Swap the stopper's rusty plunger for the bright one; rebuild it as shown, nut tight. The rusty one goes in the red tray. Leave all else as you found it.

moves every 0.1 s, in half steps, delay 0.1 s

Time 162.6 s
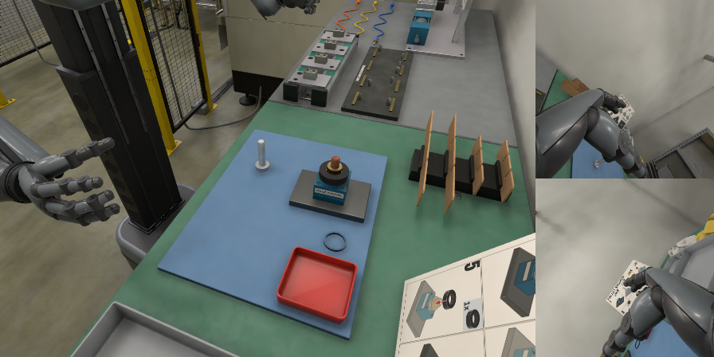C545 R438579333594483529528491404096t517487622i529606624m506607625r482607621e329570405 L509558463450484415414501550096t517513622i529394624m506393625r482393621e452546577

hold
B501500504
B505500516
B510500532
R506500500 L504502500 B514501548
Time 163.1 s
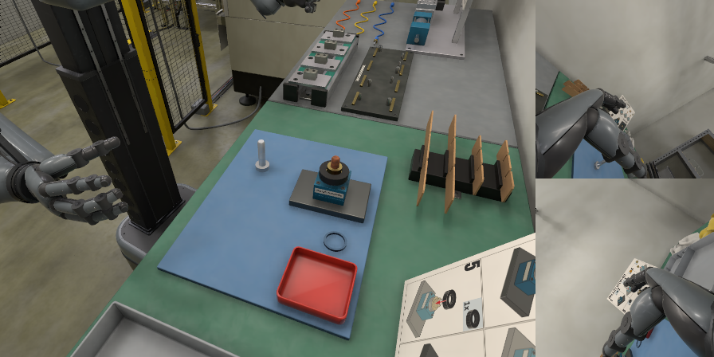C545 R446578334593483533532491406096t517487622i529606624m506607625r482607621e334570401 L511557468454484413412501547096t517513622i529394624m506393625r482393621e449546579

L506502502 B517501559
R506500502 B520501566
B521501570
B521502571
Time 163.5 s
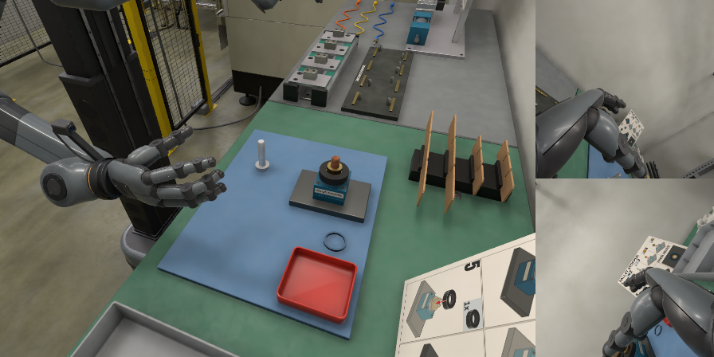C545 R480579343585483551550491414096t517487622i529606623m506607625r482607621e357570387 L518557487471484406404501529096t517513622i529394624m506393625r482393621e436546584

B520501568
B519501560
B516501550
B511501538
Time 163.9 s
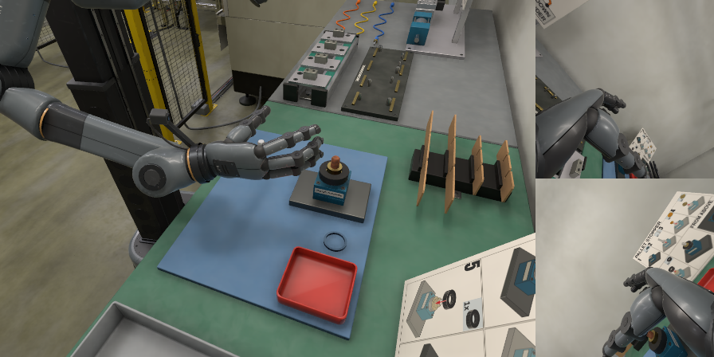C545 R511579359574483566565491425096t517487622i529606623m506607625r482607621e381570379 L521558507490484402401501510096t517513622i529394624m506393625r482393621e422546587

B506500522
R494498498 L496498498
R492498496 L496498496
R496500496
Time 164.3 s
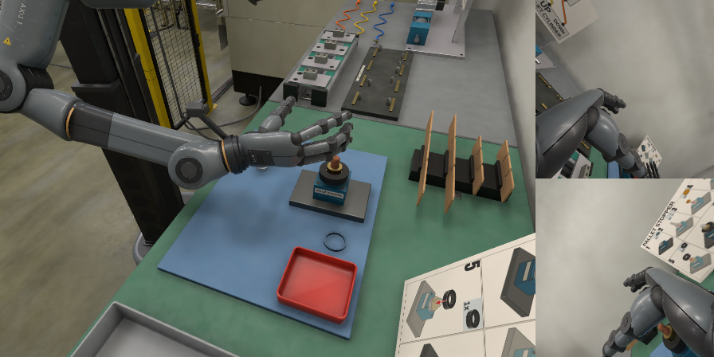C545 R516579362571483568568491427096t517487622i529606624m506607625r482607621e386570378 L521558511494484402400501506096t517513622i529394624m506393625r482393621e419546587

hold
hold
hold
hold
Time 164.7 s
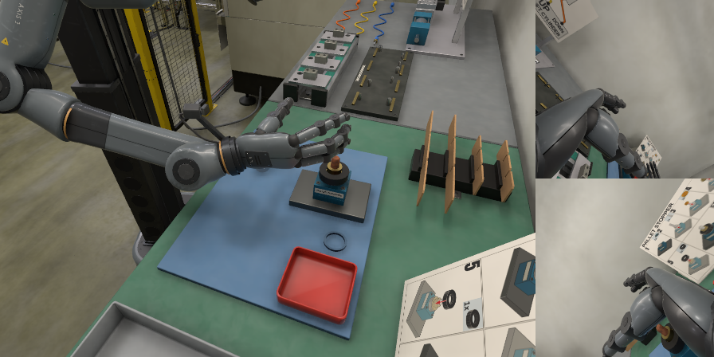C545 R516579362571483568568491427096t517487622i529606623m506607625r482607621e386570378 L521558511493484402400501507096t517513622i529394624m506393625r482393621e419546587

hold
hold
Rr500497501
Rr502477499
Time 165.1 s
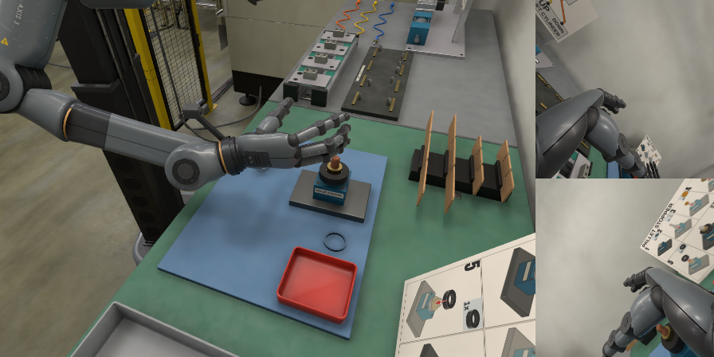C545 R516579362571483568568491427096t517487622i529606623m506607625r482606621e386570378 L521557511493484402400501507096t517513622i529394624m506393625r482393621e419546587

Rr505443481
Rr504442456
Rr502464452
hold
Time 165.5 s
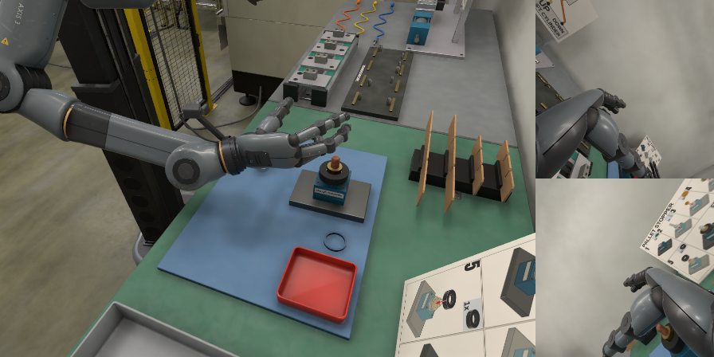C545 R516579362571483568568491427096t517487622i529606623m506607625r487541581e386570378 L521557511493484402400501507096t517513622i529394624m506393625r482393621e419546587

hold
Rr500500495
Rr500501496
R504500500500500502500
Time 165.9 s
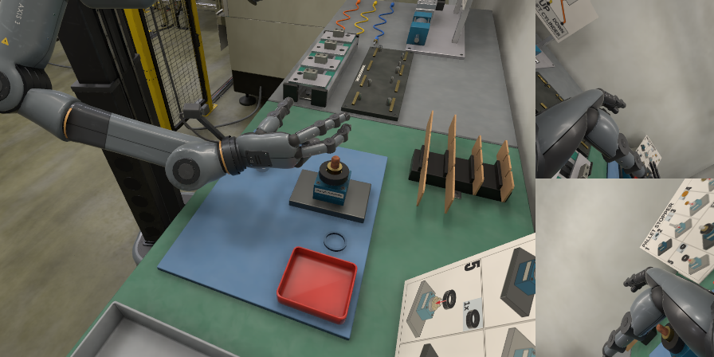C545 R516579362571483568568491427096t517487622i529606623m506607625r487540568e386570378 L521558511493484402400501507096t517513622i529394624m506393625r482393621e419546587

R510502502500502508500
R520506504498502514500
R526508506496504522500
R530510506496506528500
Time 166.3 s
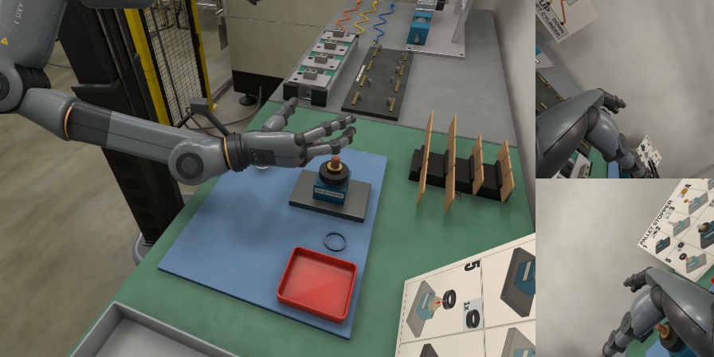C545 R520580363574491567567497426096t517487622i529606623m506607625r487540567e387569376 L521558511493484402400501507096t517513622i529394624m506393625r482393621e419546587

R532514506494508532500
R530514506492510534500
R526516506492514538500
R520516506490516540500
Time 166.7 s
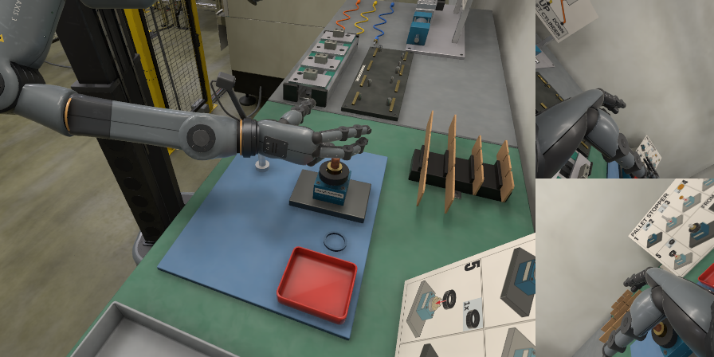C545 R526584364578514561560510421096t517487622i529606623m506607625r487540567e388566371 L521558511493484402400501507096t517513622i529394624m506393625r482393621e419546587

R510514506488516540500
R502512502486516538500
R494510500486518536500e508486478
R488506498488518534500e508488482
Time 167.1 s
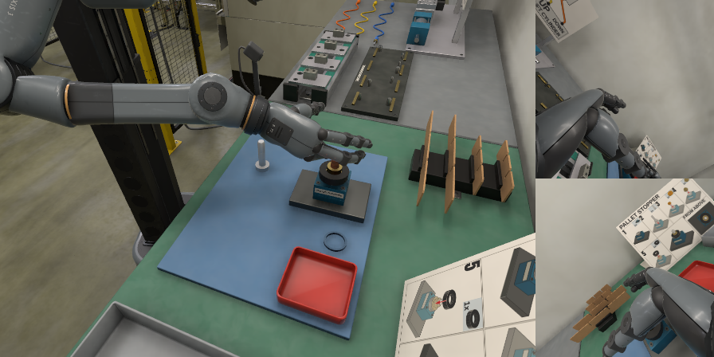C545 R527588364577541549545518413096t517487622i529606623m506607625r487540567e390563366 L521558511493484402400501507096t517513622i529394624m506393625r482393621e419546587

R484504496488516530500
R482502496488514526500
R482500496490512520500
R486498496494508514500
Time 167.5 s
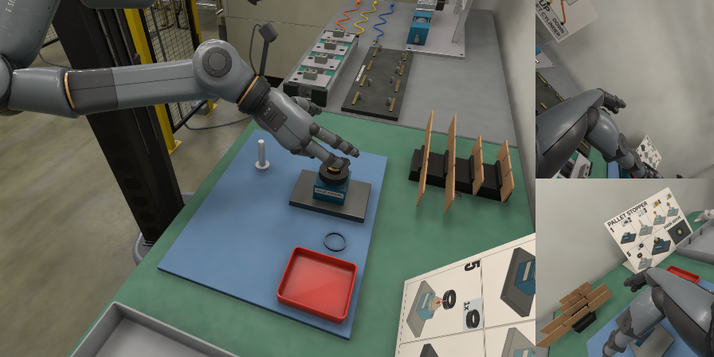C545 R523589363572559536532518407096t517487622i529606623m506607625r487540567e391561363 L521558511493484402400501507096t517513622i529394624m506393625r482393621e419546587

R490498498496506508500
hold
hold
R508508502496508520500
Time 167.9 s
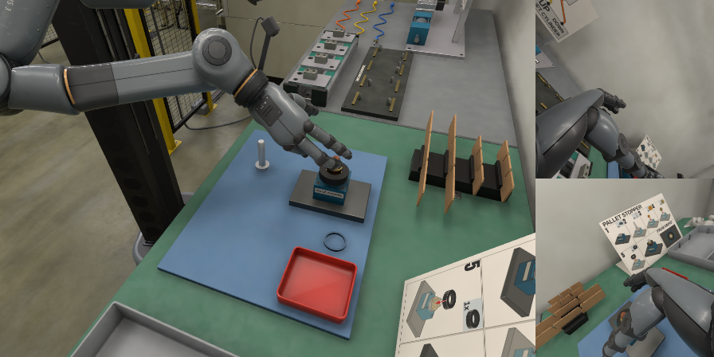C545 R522589362571562533528518406096t517487622i529606623m506607625r487540567e391560362 L521557511493484402400501507096t517513622i529394624m506393625r482393621e419546587

R516516504490516538500e576496461
R520518504488518546500e600498461
R518516502489520550500e610504471
R516514504489522550500e618508485
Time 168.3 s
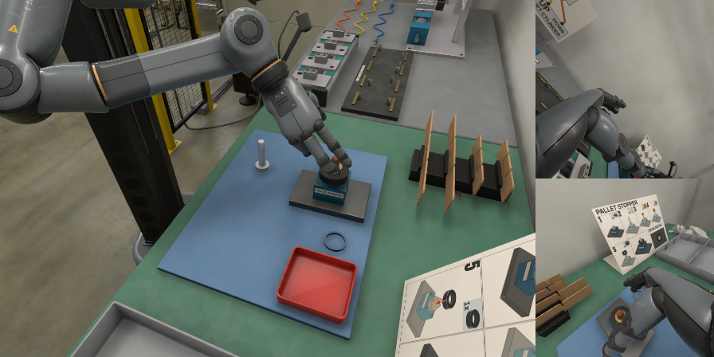C545 R524593362551584519510517402096t517487622i529606623m506607625r487540567e410561355 L521558511493484402400501506096t517513622i529394624m506393625r482393621e419546587

R516512504489522550500e622508499
R516514504489522552500e620506511
R518516504489520550500
R522518508490518546500e610478507
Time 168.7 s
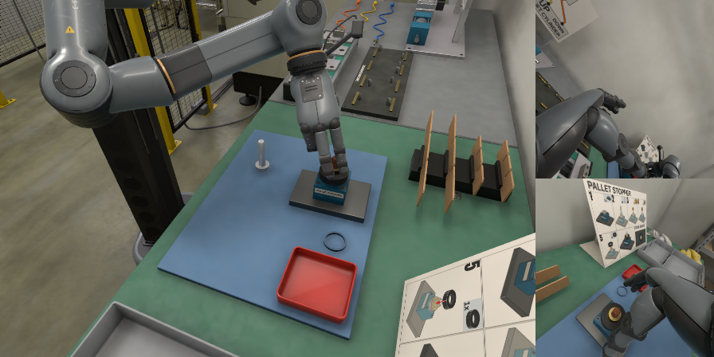C545 R526597362519598505489507401096t517487622i529606623m506607625r487540567e435562357 L521557511493484402400501506096t517513622i529394624m506393625r482393621e419546587

R520518508490514540500e602424475
R510508498494510524500e564426471
Re520466486
hold
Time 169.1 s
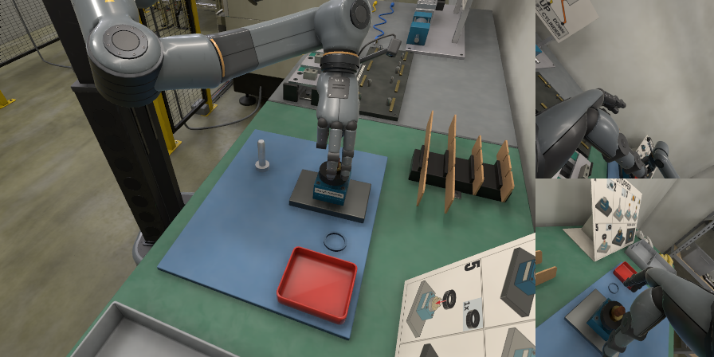C545 R528600363499600500480500402096t517487622i529606623m506607625r487540567e450551353 L521558511493484402400501506096t517513622i529394623m506393625r482393621e419546587

R498498498
R500502500500502500500t500503501i500498501m500497500
R498516498500510500500t500508502i499492501m500492500e504504504
R496530496500520500500t500512502i499489501m500488500e508502506
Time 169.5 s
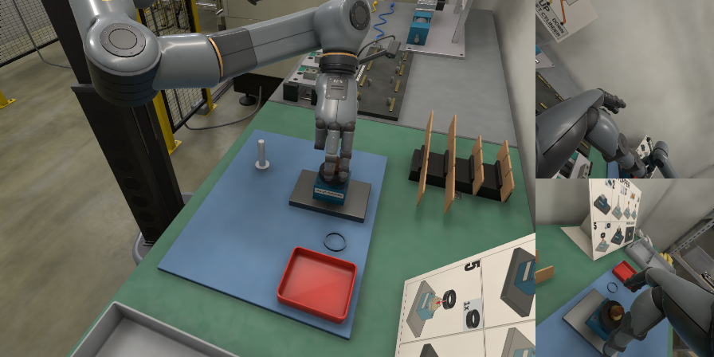C545 R528601362500600500477500403096t517490623i529602625m506603625r487540567e450551354 L521558511493484402400501507096t517513622i529394624m506393625r482393621e419546587

R494538496500526500500t500511501i499488500m500488500e514502508
R496540498500526500500t500504500i500499500m500499500e516506510
R498534500500516500500t500508500i500497500m500497500r500500499e510508510
R500526500t500500499r500499500e504506506
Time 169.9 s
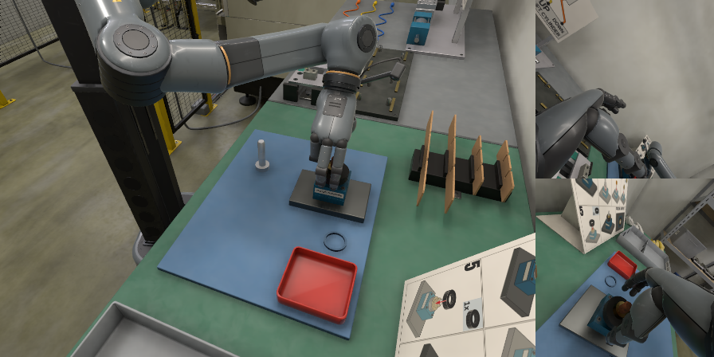C545 R527609362500600500461500408077t517501624i528594625m506595625r487540567e453552355 L521557511493484402400501507096t517513622i529394624m506393625r482393621e419546587

R498516500t500503500i500496500m500495500r500499500
Rt500504500i500498500r500500499
Rt500517500i499492500m500492499r500500498
Rt500502500i500498500m500498500r500501500
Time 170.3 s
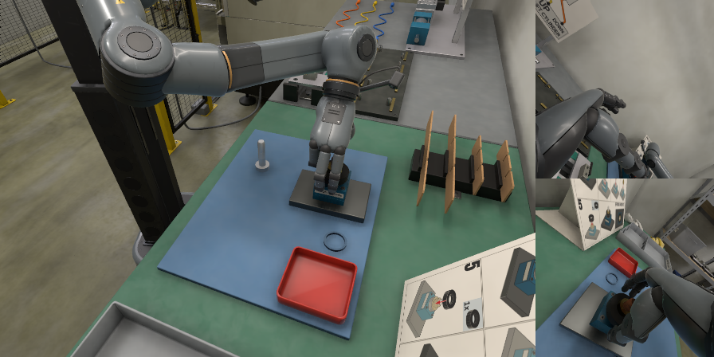C545 R527611362500600500461500408063t517509624i527588625m506589624r487540566e453553356 L521557511493484402400501507096t517513622i529394624m506393625r482393621e419546587

Ri500499500m500499500r500500501
Ri500496500m500495501
Ri499489500m500488500
Ri499489500m500488500
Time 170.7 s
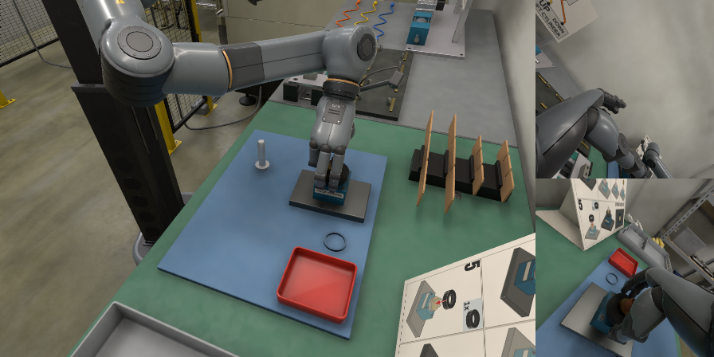C545 R527611362500600500461500408059t517507624i527582625m506581625r487540567e453553356 L521558511493484402400501507096t517513622i529394624m506393625r482393621e419546587

Rt500503500i500500499m500500499
Rt500514499i500497499m500498499r500500498
Rt501525497i499492499m500493498r500500497
Rt502532494i499486498m500487497r500500497
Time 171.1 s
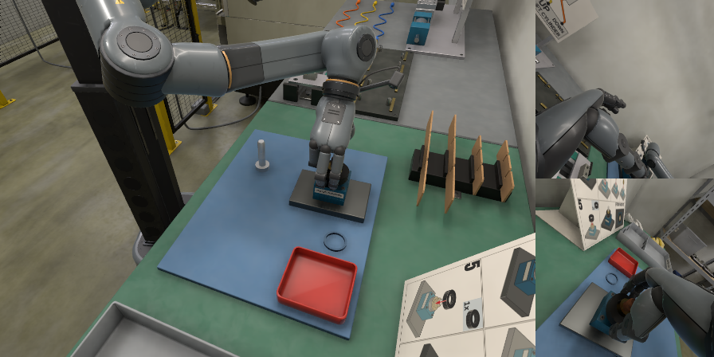C545 R527611362500600500461500408050t517512624i526579624m506578624r487540565e453553356 L521558511493484402400501507096t517513622i529394624m506393625r482393621e419546587

Rt502529495r500500497
Rt503531493i499482497m500485496r500500497
Rr500500497
Rr500500497
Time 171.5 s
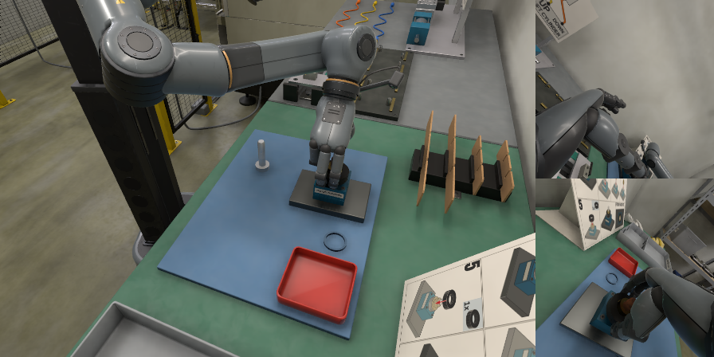C545 R527611362500600500461500408049t516512623i526578624m506576624r487540561e453553356 L521558511493484402400501507096t517513622i529394624m506393625r482393621e419546587

Ri499484497
Rr500501498
Re508476490
R502498500e516452480
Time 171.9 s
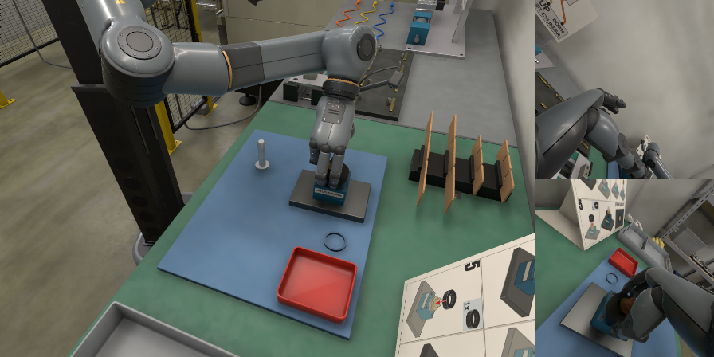C545 R527611362500600500461500408048t516512623i526578624m506576624r487541558e453551355 L521557511493484402400501507096t517513622i529394624m506393625r482393621e419546587

Rr500501499e520444478
Re520444482
Re522442486
Rt505531493r500501499e520442488
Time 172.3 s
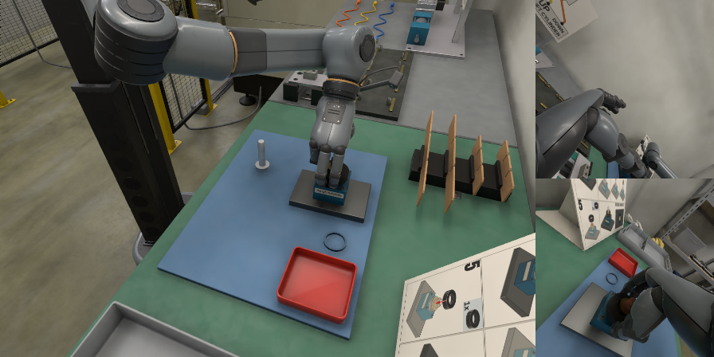C545 R527611362500600500461500408048t516512623i526578624m506576624r487542557e458539351 L521557511493484402400501507096t517513622i529394624m506393625r482393621e419546587

Re522444492
Re522446496
Re522450500
R502498500500498500500e520454502
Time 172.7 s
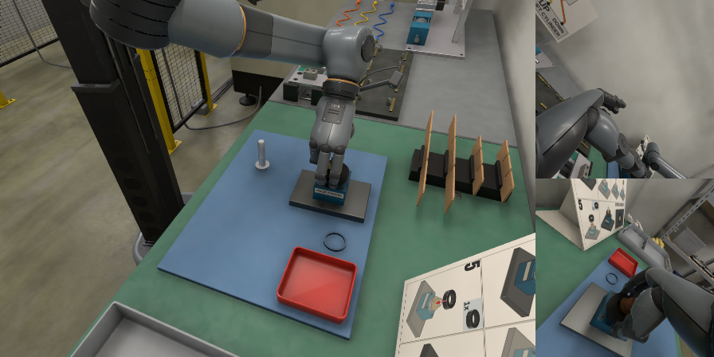C545 R527611362500600500461500408048t517512623i526578624m506576624r486543557e462527350 L521557511493484402400501507096t517513622i529394624m506393625r482393621e419546587

R502498500500488498500e508466498
R502498500500472498500
R504498500500454500500
R504498500500434500500
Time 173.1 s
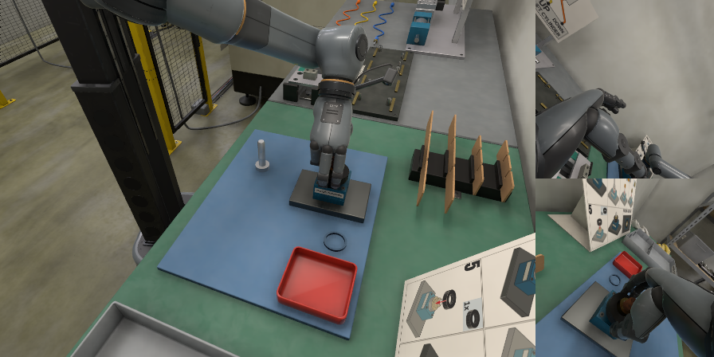C545 R527611362500600500480500402048t517512623i526578624m506576624r486543557e461522348 L521557511493484402400501507096t517513622i529394624m506393625r482393621e419546587

R504498500500414498500
R504498502500398498500
R502496502500392500500e436458471
R502496504500390500500
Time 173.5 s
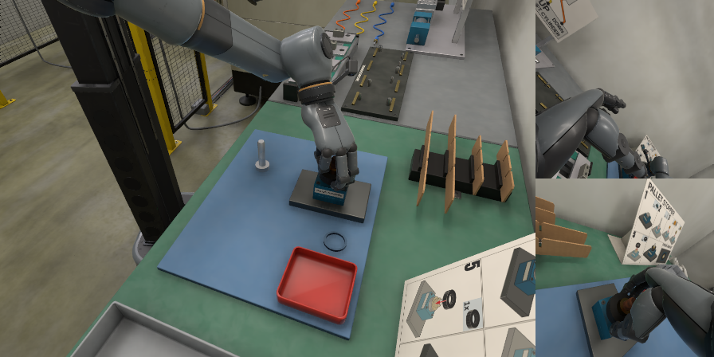C545 R527611361500600500550500413048t517513623i526578624m506576624r486543557e449515343 L521557511493484402400501507096t517513622i529394623m506393625r482393621e419546587

R502498504500390498500
R500496504500392498500
R500496504502392500500
R500498504502396500500e486474500
